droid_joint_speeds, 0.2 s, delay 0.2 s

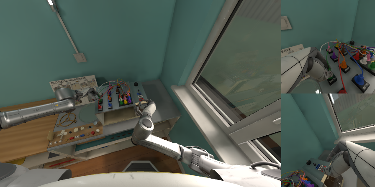R joints 14 14 -65 117 -47 -94 141, 511 -14 1115, 75 44 -50, 50 -86 0, 11, tips 15 31 134, 16 70 136, 7 47 80, -11 44 71. L joints 30 76 -63 109 41 -17 75, 600 337 1045, 3 -50 -87, -100 0 -3, 0, tips 17 -39 135, 18 -60 136, 7 -49 68, -11 -47 60. Torso joints 940. Base. Head 0 49. Camera 131 2 1636, 66 0 -75, 0 -100 0

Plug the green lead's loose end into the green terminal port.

[0.00, 0.00, 0.00, 0.00, 0.00, 0.00, 0.00, 0.89, 0.000, 0.000, 0.000, 0.000, 0.000, 0.000, 0.000, 0.000, 0.000, 0.000, 0.000, 0.000, 0.00, 0.03, -0.01, 0.01, 0.02, 0.02, -0.01, 1.00, 0.000, 0.000, 0.000, 0.000, 0.000, 0.000, 0.000, 0.000, 0.000, 0.000, 0.000, 0.000, 0.000, 0.000, 0.000, 0.00, 0.00, 0.00]
